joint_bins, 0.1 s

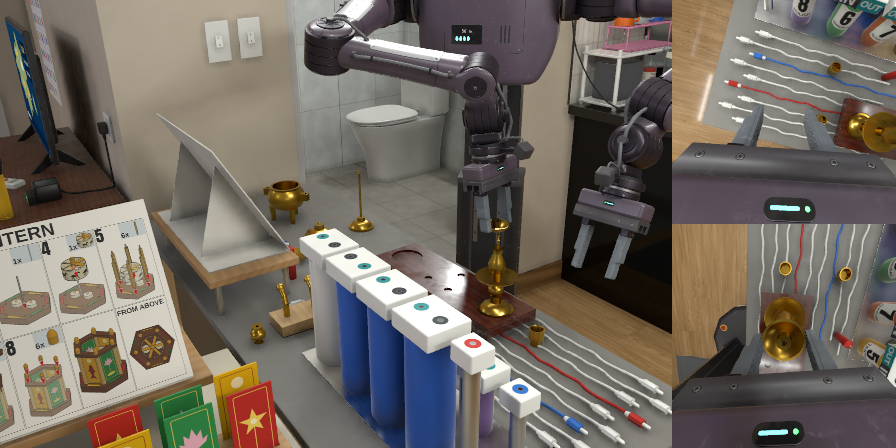R joints 79 10 -101 102 -71 -19 -60, 363 69 224, 9 15 -98, 87 -50 0, 52. L joints 85 67 -113 109 -38 -15 -85, 492 249 213, 36 -21 -91, -50 -87 1, 50. Torso joints 879. Base. Camera 1552 199 733, -86 -33 -39, -34 94 -5

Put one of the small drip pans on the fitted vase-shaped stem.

127 127 127 126 129 128 127 97 128 128 128 128 128 128 128 117 128 128 128 128
